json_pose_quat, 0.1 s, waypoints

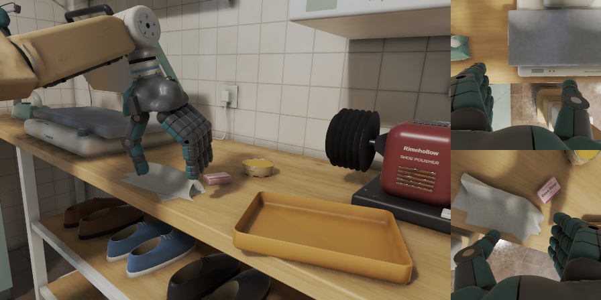R 474 -408 930, 21 -12 -97, 39 -90 19, 112, tips 0 -71 181, 43 67 184, 14 67 184, -14 67 184, -43 67 184. L 441 407 1134, 41 0 -91, 0 -100 0, 156, tips 0 97 180, 43 -93 183, 14 -93 183, -14 -93 183, -43 -93 183. Camera 68 -901 1115, 74 63 -24, 65 -76 3
{"right": {"position": [0.474, -0.408, 0.930], "rotation": [0.081, 0.971, 0.208, 0.089], "gripper": 0.112, "thumb": [0.000, -0.071, 0.181], "index": [0.043, 0.067, 0.184], "middle": [0.014, 0.067, 0.184], "ring": [-0.014, 0.067, 0.184], "little": [-0.043, 0.067, 0.184]}, "left": {"position": [0.441, 0.407, 1.134], "rotation": [0.000, 0.978, 0.000, 0.208], "gripper": 0.156, "thumb": [0.000, 0.097, 0.180], "index": [0.043, -0.093, 0.183], "middle": [0.014, -0.093, 0.183], "ring": [-0.014, -0.093, 0.183], "little": [-0.043, -0.093, 0.183]}}

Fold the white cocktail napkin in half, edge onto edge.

{"right": {"position": [0.464, -0.397, 0.930], "rotation": [0.066, 0.985, 0.133, 0.083], "thumb": [0.000, -0.071, 0.180], "index": [0.043, 0.068, 0.184], "middle": [0.014, 0.068, 0.184], "ring": [-0.014, 0.068, 0.184], "little": [-0.043, 0.068, 0.184]}, "left": {"rotation": [-0.002, 0.979, 0.002, 0.206]}}
